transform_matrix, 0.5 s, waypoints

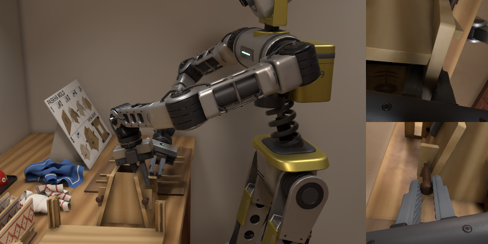R 369 -88 835, 26 86 -43, 93 -11 34, 16. L 416 16 849, -25 7 -97, -93 25 26, 11. Base. Camera 524 1278 1388, -17 -95 -27, -98 17 0
right matrix: -0.243 0.934 0.262 0.369 0.492 -0.115 0.863 -0.088 0.836 0.338 -0.431 0.835; gripper: 0.016
left matrix: -0.256 -0.934 -0.251 0.416 -0.967 0.246 0.072 0.016 -0.006 0.261 -0.965 0.849; gripper: 0.011
base: 0.000 0.000 0.000

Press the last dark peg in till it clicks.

right matrix: -0.245 0.934 0.260 0.362 0.487 -0.113 0.866 -0.097 0.839 0.338 -0.427 0.839; gripper: 0.000
left matrix: -0.253 -0.935 -0.250 0.415 -0.967 0.245 0.064 0.012 0.001 0.258 -0.966 0.849; gripper: 0.000
